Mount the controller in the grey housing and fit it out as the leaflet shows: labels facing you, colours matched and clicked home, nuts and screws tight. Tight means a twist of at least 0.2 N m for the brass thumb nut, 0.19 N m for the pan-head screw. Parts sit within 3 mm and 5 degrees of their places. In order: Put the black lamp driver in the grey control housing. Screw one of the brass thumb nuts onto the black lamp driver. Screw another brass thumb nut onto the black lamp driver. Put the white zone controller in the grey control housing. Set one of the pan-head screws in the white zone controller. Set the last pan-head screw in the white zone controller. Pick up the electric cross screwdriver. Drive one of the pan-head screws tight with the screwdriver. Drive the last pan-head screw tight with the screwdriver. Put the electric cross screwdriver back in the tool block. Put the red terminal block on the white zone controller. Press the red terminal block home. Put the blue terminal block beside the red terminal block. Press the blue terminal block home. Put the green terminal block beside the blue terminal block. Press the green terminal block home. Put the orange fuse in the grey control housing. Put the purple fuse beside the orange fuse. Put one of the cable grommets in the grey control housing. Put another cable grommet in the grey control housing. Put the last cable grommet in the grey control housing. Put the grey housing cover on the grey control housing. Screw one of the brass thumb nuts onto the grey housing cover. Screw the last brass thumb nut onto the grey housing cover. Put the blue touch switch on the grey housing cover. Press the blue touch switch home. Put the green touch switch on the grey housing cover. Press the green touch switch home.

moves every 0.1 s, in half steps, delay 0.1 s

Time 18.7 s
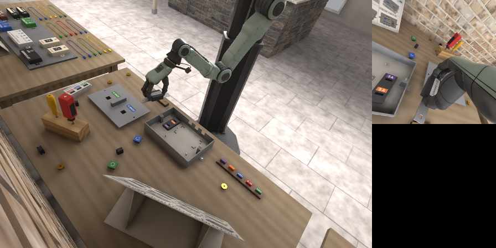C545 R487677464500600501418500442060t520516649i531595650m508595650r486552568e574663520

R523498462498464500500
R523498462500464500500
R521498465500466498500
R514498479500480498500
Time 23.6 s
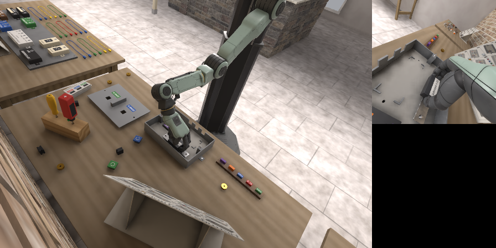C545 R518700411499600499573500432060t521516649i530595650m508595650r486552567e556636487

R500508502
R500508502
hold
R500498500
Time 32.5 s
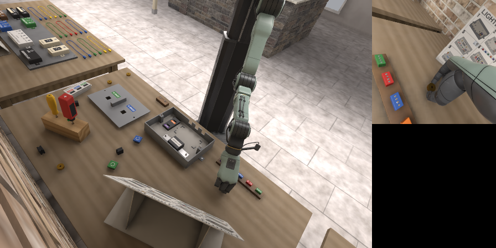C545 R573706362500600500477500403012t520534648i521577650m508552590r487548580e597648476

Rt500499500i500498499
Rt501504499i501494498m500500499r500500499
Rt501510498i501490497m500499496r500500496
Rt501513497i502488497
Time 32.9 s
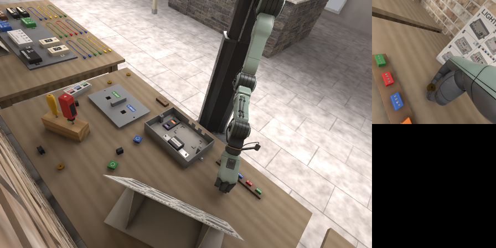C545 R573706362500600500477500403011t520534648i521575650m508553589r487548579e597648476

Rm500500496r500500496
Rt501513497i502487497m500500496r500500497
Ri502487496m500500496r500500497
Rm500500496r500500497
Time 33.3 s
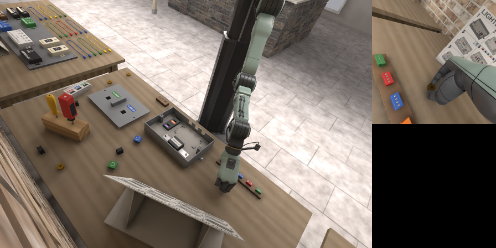C545 R573706362500600500477500403009t520535648i521574650m508552584r487548574e597648476

Rm500500496r500501497
R500482500
R500446500m500500496r500501497
R488420509
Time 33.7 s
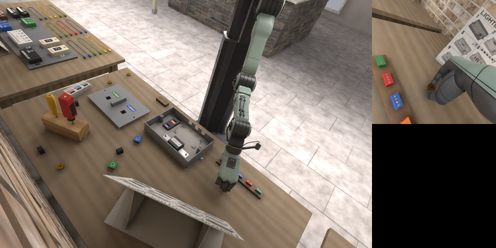C545 R573703362500600500477500403009t520535649i521574650m508552579r487549571e597648476

R467416527
R444432546m500502498r500501498
R428454558
R418476566
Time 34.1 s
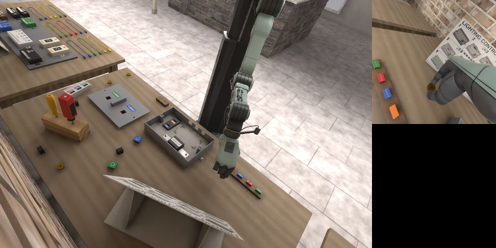C545 R564687369500600499477499403009t520535649i521574650m508553576r487550568e594650479

R414492569r500502499
R412500570
R412504570
R418516566
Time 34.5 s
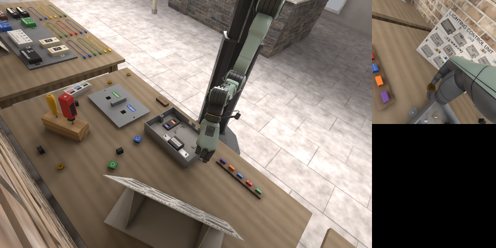C545 R545685385500600499477499403010t520535649i521574650m508554575r487552567e587654487

R425534563
R441544549
R465550528
R486540511
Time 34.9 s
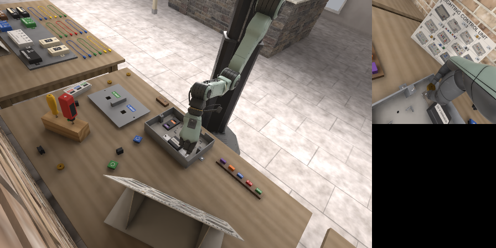C545 R531693397501600499477500403010t520535649i521574650m508554575r487552567e581657496

R496520503
hold
hold
hold
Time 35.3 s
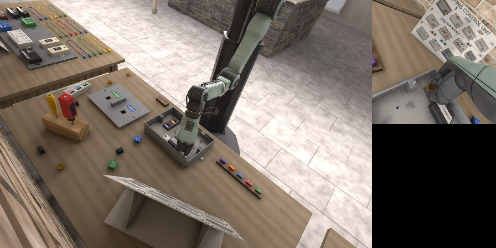C545 R530697398500600500477500403010t520535649i521574650m508554575r487552567e581658497

hold
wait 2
R500502500
R500506500500500498500
R500510500
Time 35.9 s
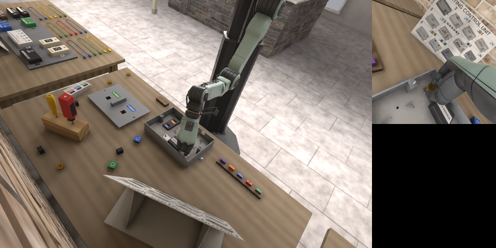C545 R530698398500600500477500403010t520535649i521574650m508554575r487552567e581658497

R500510500500500498500
R500510500
R500510500
R500510500
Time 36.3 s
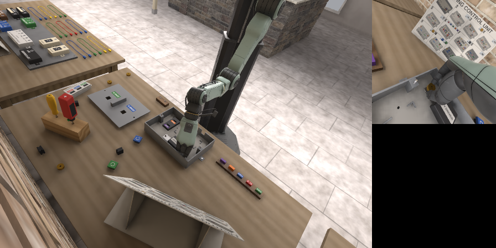C545 R530700398502600500477500403010t520535649i521574650m508554575r487552567e581658497

R500510500
R500508502
hold
hold
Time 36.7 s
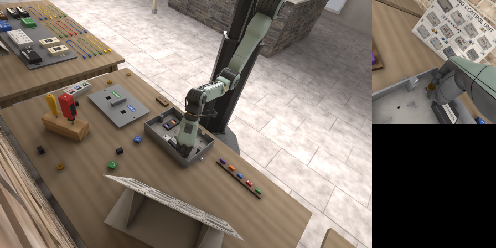C545 R530701398502600499477500403010t520535649i521574650m508554575r487552567e581658497

R500500500500500500500
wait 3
R500504500t501511497i501490497
R500506500502500500500t501505499i501496499
R502504502506498499500t500499500i500501500
R505502503510500498500
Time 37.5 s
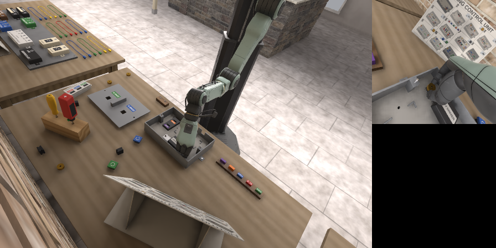C545 R530701398502600499477500403010t520535649i521575650m508554575r487552567e581658497

R505500503512500499500
R505496505514500499500t500498500i500499499
R505494505514500499500t500497500i500500499
R503494505514500499500t500494500i500503499m500500502r500499502
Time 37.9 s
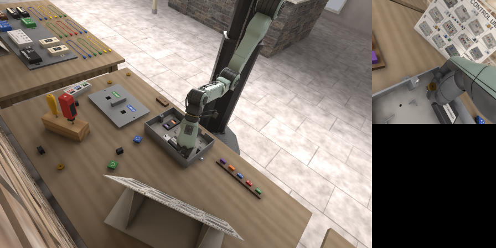C545 R531701399503600508477508403014t520534649i520580651m508554575r487552567e580656494

R501494506512500498500t500491500i500506499m500498508r500498506
R502494508508500498500t500489500i500508499m500498509
R502496508t500489500i499511499m500498509r500499506
R500496510t500489500i499513499m500500506r500499506
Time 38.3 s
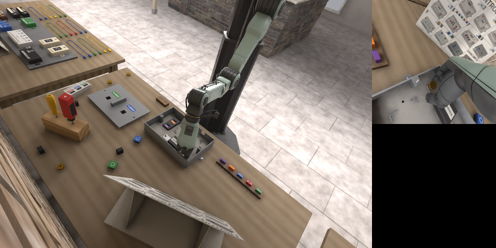C545 R531700400504599516477517404026t520525649i520589650m508552582r487550572e579653491

R491496524t500491500m500500504r500499506
R482498541t500495500i500503500m500501503r500499505
R490500551
R506500550i501496501
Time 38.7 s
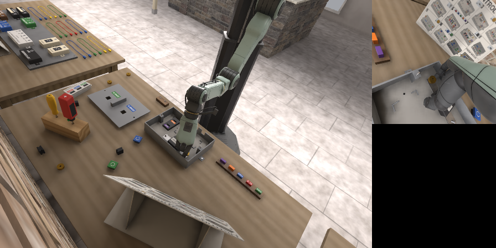C545 R529699406504599516477517404044t520514649i519603649m508552589r487549579e579656495

R526502535i502492501
R539500512502498500500i502492501
R540502487i502495501
R534502466
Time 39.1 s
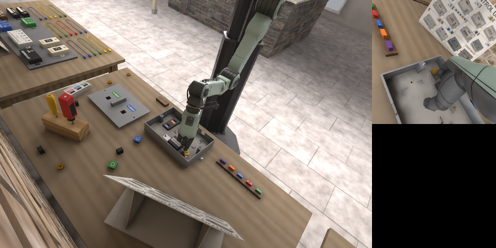C545 R533699413503599516477516404042t520513649i519596650m508553590r487549580e583660501

R513500454i501502500
R494500452i500505500
R475500470i499506500
R465500491i498508500
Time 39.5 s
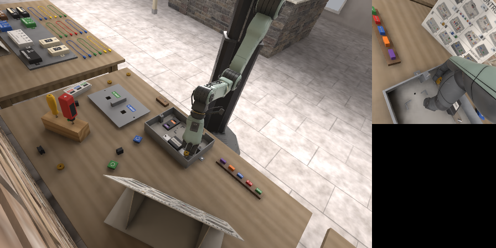C545 R537700405504598517478518404040t520514649i521592650m508553590r487549580e583657495

R462500512i498506500
R465500528i498501500
R482500543i498497500
R504500548i499494500
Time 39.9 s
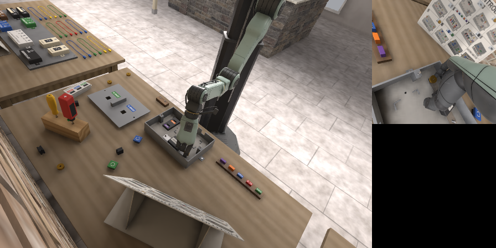C545 R530699406504599517478517404046t520514649i520605650m508553590r487549580e579655494

R526500535i500492500
R538500515i502491500
R541502489i502494500
R535504470
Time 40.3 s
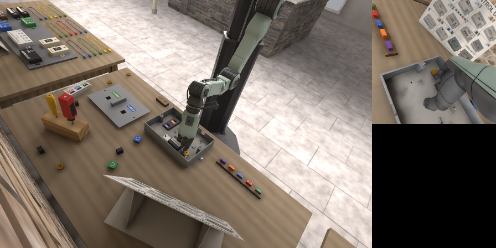C545 R533699413503599516477517404042t520514649i518597650m508553590r487549580e583660500

R513502454
R494500450i501505500
R475500468i500509500
R463500491i499510500
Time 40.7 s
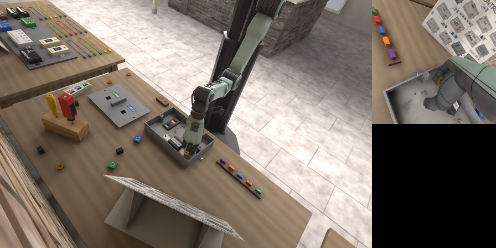C545 R537699405504598517478518404039t520513649i521590650m508553590r487549580e583657495

R460500513i498508500
R467498527i498503500
R484498542i498498500
R504500550i499495500
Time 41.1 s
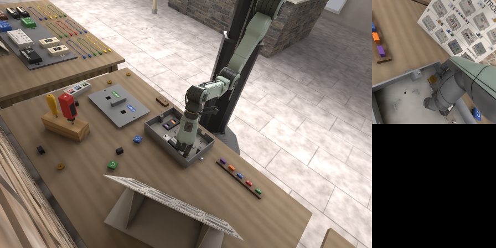C545 R530699406504598517478517404046t520514649i520606650m508553590r487549580e579655494

R524502538i500491501
R538502515i502490501
R541502489i502493501
R535502470i502498500
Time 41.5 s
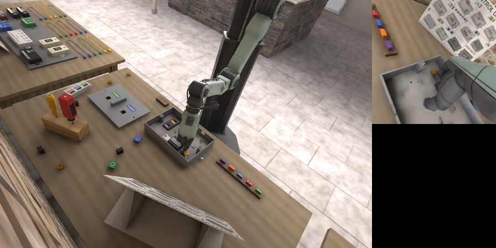C545 R533699413503599516477516404043t520514649i518598650m508553590r487549580e583660500

R515502454
R494502450i501504500
R475500468i499509500
R465500491i499510500
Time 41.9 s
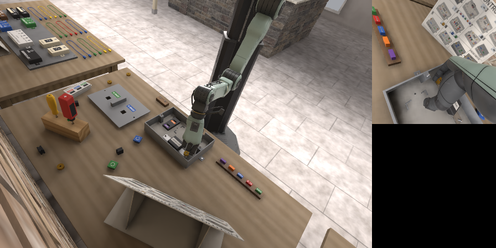C545 R537700405504598517478518404039t520514649i521590650m508553590r487549580e583657495

R474500501i498508500
Ri498502500
R496498503
Ri499498500
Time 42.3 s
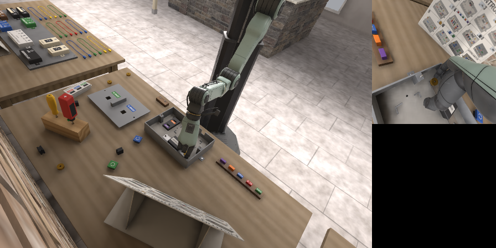C545 R532700404504598517478517404045t520514649i520603650m508553590r487549580e580655493

R496500503i499497500
R486500513i500496500
R479500525i500495500
R490500539i501494500
